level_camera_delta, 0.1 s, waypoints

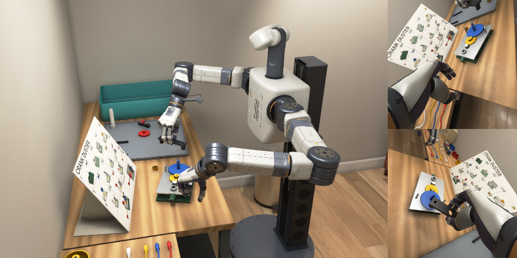R -110 773 1419, -2 100 -3, -48 -4 -88, 21, tips 15 30 124, 23 66 125, 6 66 125, -10 42 56, -22 42 51. L -20 794 1058, 0 100 0, 78 0 -63, 40, tips 15 -20 124, 23 -75 125, 6 -75 125, -10 -41 65, -22 -39 59. Base. Camera 926, -1 45 89, 100 2 0

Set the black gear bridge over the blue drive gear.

R514507455499474500486t501516495i499492498m500492497r501499501l501500500 L500500500500499500501t500500500i500500500m500500500r500500500l500500499 B500500500
